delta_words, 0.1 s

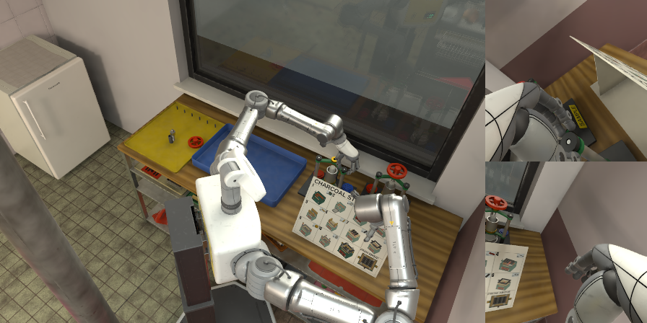R 462 1152 724, 0 100 0, 96 0 27, 104, tips 9 -10 133, 25 112 135, 6 113 135, -11 113 131. L 458 1370 1203, -1 100 0, -83 0 55, 29, tips 15 -27 134, 26 -72 135, 6 -73 135, -11 -46 62. Base. Camera 2407, -1 74 67, 100 1 0

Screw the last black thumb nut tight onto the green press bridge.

R right 0 tipaway 0t500500500m500500500r500500500 L right 0 open 5t499502500i500497500m500496500r500502507 B500500500
